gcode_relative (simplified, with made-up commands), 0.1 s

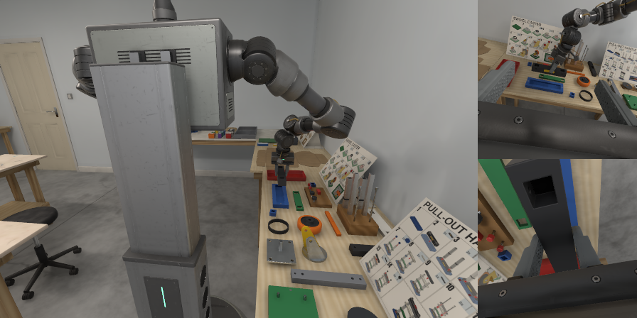R 457 -370 909, 25 0 -97, -1 100 0, 40. L 471 72 1187, 0 -99 -16, -100 0 0, 110. Base. Camera -602 -290 1353, 94 13 -33, 13 -99 -2

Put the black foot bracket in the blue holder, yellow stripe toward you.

T1 G91 G1 X0.0 Y0.0 Z0.0 A0.0 B0.0 C0.0 S29.8
M100 (base) 7.5 0.0 -0.1
